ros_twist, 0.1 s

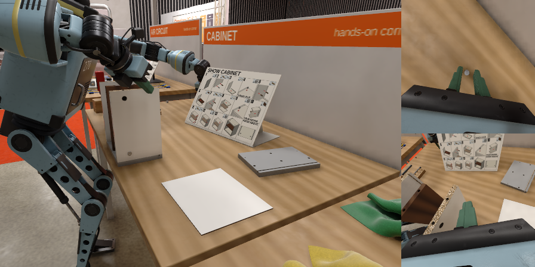R 362 -412 1014, 47 60 -64, 79 -62 1, 0. L 667 299 817, 22 26 -94, 78 -63 0, 26. Base. Camera 396 -1169 1139, 15 93 -33, 99 -15 1

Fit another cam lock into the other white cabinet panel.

right_twist: {linear: {x: 0.000, y: 0.000, z: 0.000}, angular: {x: 0.00, y: 0.00, z: 0.00}}
right_gripper: {position: 0.000}
left_twist: {linear: {x: -0.006, y: -0.005, z: -0.045}, angular: {x: 0.00, y: 0.00, z: 0.00}}
left_gripper: {position: 0.026}
cmd_vel: {linear: {x: 0.000, y: 0.000}, angular: {z: 0.00}}
